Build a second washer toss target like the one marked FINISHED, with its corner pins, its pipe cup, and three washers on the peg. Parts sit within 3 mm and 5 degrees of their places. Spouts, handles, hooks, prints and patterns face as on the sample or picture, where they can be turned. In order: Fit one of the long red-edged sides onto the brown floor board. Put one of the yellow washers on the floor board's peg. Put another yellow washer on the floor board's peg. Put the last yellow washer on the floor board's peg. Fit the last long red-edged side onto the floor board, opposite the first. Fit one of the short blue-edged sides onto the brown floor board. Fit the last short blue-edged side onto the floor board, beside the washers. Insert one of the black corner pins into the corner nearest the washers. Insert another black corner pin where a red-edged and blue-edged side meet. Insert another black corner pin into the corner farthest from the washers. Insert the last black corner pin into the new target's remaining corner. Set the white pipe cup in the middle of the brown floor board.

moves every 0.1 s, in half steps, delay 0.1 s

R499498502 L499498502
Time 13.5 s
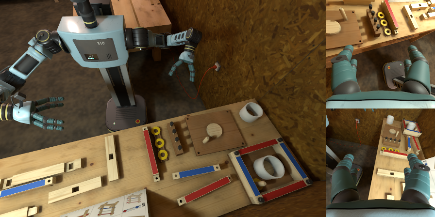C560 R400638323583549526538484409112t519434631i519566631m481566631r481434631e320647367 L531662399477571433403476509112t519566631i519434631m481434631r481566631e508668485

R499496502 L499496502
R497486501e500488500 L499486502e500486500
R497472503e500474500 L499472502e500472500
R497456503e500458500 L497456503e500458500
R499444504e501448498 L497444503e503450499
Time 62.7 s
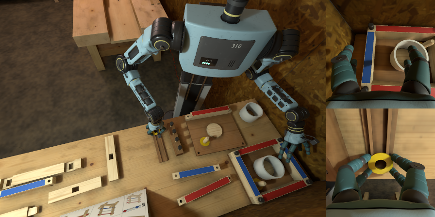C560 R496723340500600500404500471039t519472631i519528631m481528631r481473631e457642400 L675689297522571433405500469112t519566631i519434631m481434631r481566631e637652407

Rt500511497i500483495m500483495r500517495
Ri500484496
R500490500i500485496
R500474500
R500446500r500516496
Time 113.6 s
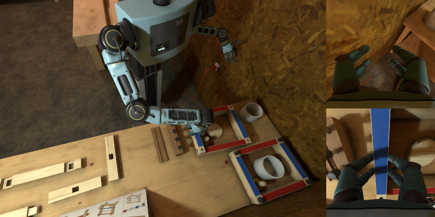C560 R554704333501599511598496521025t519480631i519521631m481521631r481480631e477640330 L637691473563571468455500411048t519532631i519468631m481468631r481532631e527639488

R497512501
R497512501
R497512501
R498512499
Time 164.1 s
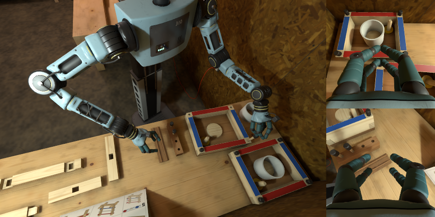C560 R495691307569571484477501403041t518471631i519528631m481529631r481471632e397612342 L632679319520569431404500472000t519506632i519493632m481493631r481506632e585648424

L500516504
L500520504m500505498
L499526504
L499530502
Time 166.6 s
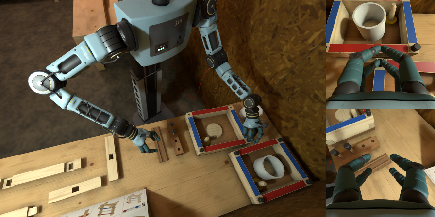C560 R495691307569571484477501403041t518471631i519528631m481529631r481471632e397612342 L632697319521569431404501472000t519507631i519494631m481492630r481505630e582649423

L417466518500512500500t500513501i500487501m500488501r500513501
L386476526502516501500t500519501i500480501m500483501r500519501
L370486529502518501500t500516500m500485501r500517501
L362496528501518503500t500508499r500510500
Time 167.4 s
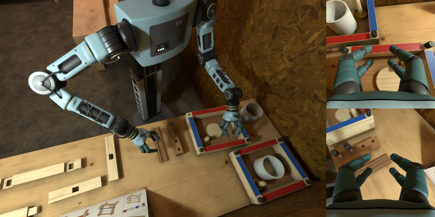C560 R495691307569571484477501403041t518471631i519528631m481529631r481471632e397612342 L594693327508571430401501489035t519525631i519474632m481475631r481525631e568658440

L359498529504520501500r500499500
L361498530502520501500m500501500
L361500530502518501500t500499500i500501500e455506530
L361500530504518501500
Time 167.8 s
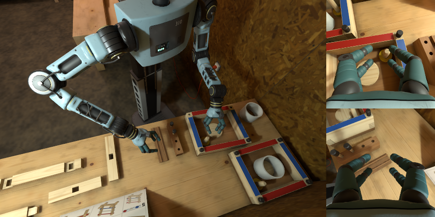C560 R495691307569571484477501403041t518471631i519528631m481529631r481471632e397612342 L570693331501572431400501500033t519525631i519475631m481475631r481525631e559660445

L361500530504520501500
L361498530504520501500
L361498530502520501500
L364500528502518501500
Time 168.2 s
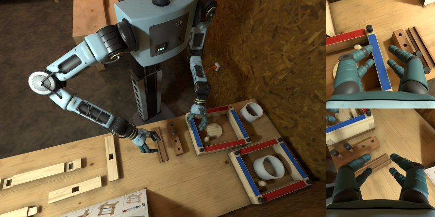C560 R495691307569571484477501403041t518471631i519528631m481529631r481471632e397612342 L547693336494574433401501511032t519524631i519476631m481476631r481524631e551660449

L366498527502518501500
L384498525502516501500
L405498520502514501500e471496504
L437500515501510503500
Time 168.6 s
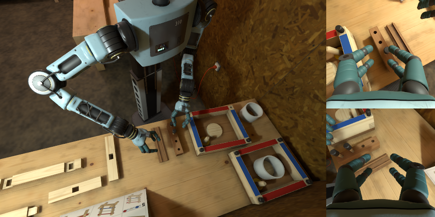C560 R495691307569571484477501403041t518471631i519528631m481529631r481471632e397612342 L525693340487575435402501520032t519524631i519476631m481476631r481524631e543660451

L464500510
hold
hold
hold
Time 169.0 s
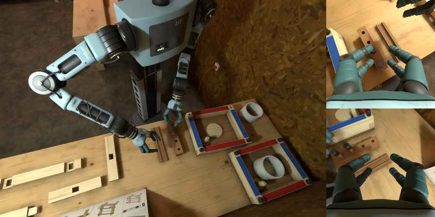C560 R495691307569571484477501403041t518471631i519528631m481529631r481471632e397612342 L519693341484575436403500523032t519524631i519476631m481476631r481524631e542659451

L499500502
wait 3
L502506505
L504516506
L504530508
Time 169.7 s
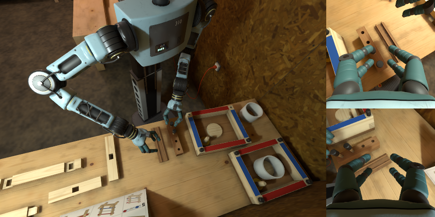C560 R495691307569571484477501403041t518471631i519528631m481529631r481471632e397612342 L519694341484575436403500524032t519524631i519476631m481476631r481524631e542659452

L504538508
L502538505
L501530503t500495500i500505500m500506500r500495500
L501518503
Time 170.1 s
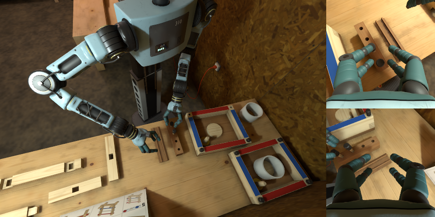C560 R495691307569571484477501403041t518471631i519528631m481529631r481471632e397612342 L519700342484575436403500524030t519523631i519477631m481477631r481523631e543659452

L501510503t500495500i500505500m500506500r500495500
Lt500495500i500505500m500506500r500495500
Lt500495500i500505500m500506500r500495500
Lt500495500i500505500m500503500r500498500
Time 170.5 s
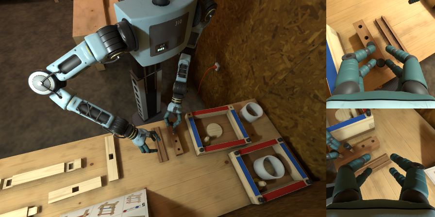C560 R495691307569571484477501403041t518471631i519528631m481529631r481471632e397612342 L519701342484575436403500524017t519516631i519483631m481483632r481518631e543659453

Lt500495500i500505500m500500499r500500499
Lt500495500i500505500m500500499r500500499
Lt500495500i500505500
Lt500495500i500505500
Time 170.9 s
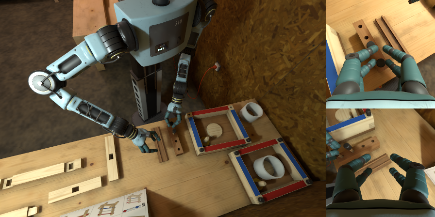C560 R495691307569571484477501403041t518471631i519528631m481529631r481471632e397612342 L519701342484575436403500524005t519510631i519489631m481483631r481519631e543659453

Lt500495500i500505500
Lt500496500i500505500
Lt500499499i500502499m500504499r500497499
Lt500497498i500506497m500507498r500493498
Lt500498498i500504497m500506498r500495498
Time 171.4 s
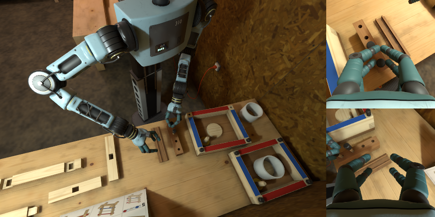C560 R495691307569571484477501403041t518471631i519528631m481529631r481471632e397612342 L519701342484575436403500524000t519506631i519492631m481483631r481519631e543659453

Lt500497499i500504498m500506498r500494499
hold
L499490502
L499472502
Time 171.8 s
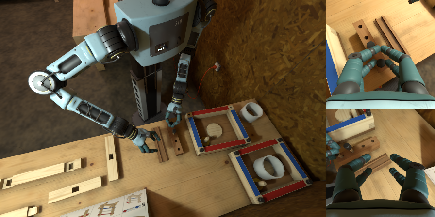C560 R495691307569571484477501403041t518471631i519528631m481529631r481471632e397612342 L519701342484575436403500524000t519506631i519493631m481484631r481518631e543659453

L499444502
L501414503e496502492
L513392505
L534384513
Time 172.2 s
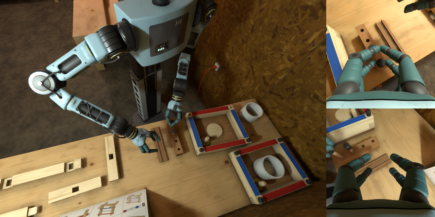C560 R495691307569571484477501403041t518471631i519528631m481529631r481471632e397612342 L519691342484575436403500524000t519506631i519493631m481484631r481518631e542660452

L563394521
L593418532
L616446539
L629472544
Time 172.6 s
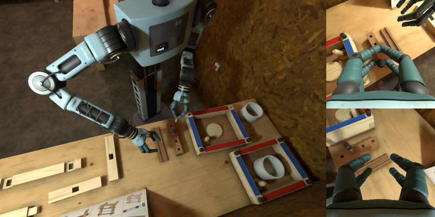C560 R495691307569571484477501403041t518471631i519528631m481529631r481471632e397612342 L527676345484575436403500523000t519506631i519493631m481484631r481518631e545660452

L635488546501500498500
L636494546t500498499e575486545
L636496546
L637498544
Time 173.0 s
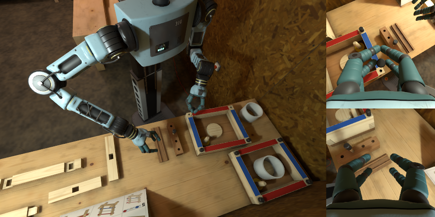C560 R495691308569571484477501403041t518471631i519528631m481529631r481471632e397612342 L552673353484575436403500524000t519506631i519493631m481484631r481518631e559658461

L639498545
L638498547
L636498546
L635498546
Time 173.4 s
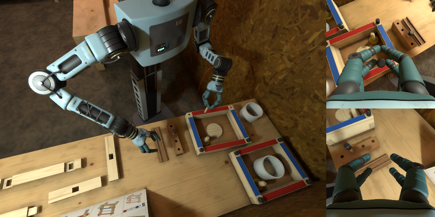C560 R495691308569571484477501403041t518471631i519528631m481529631r481471632e397612342 L575673360484575436403500524000t519506631i519493631m481484631r481518631e569653467

L635498546
L636498546
L635502546
L633510545
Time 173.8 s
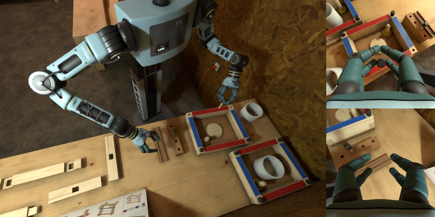C560 R495691308569571484477501403041t518471631i519528631m481529631r481471632e397612342 L598673367484575436403500524000t519506631i519493631m481484631r481518631e577649471

L614526538
L583544529i500503498
L549548518
L522538510
